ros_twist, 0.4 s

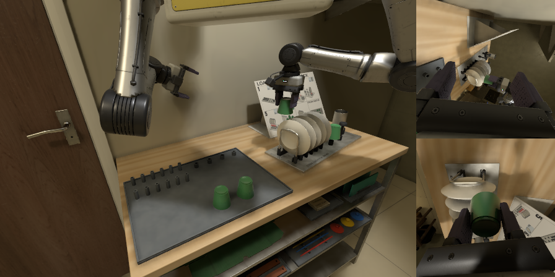R 286 -135 235, 0 0 -100, 52 85 0, 48. L 278 247 310, 66 -61 -45, 24 -39 89, 94. Base. Camera -513 -51 474, 86 25 -45, 25 -97 -6

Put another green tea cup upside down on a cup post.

right_twist: {linear: {x: 0.000, y: 0.000, z: 0.000}, angular: {x: 0.00, y: 0.00, z: 0.00}}
right_gripper: {position: 0.038}
left_twist: {linear: {x: 0.000, y: 0.000, z: 0.000}, angular: {x: 0.00, y: 0.00, z: 0.00}}
left_gripper: {position: 0.094}
cmd_vel: {linear: {x: 0.044, y: -0.052}, angular: {z: 0.000}}
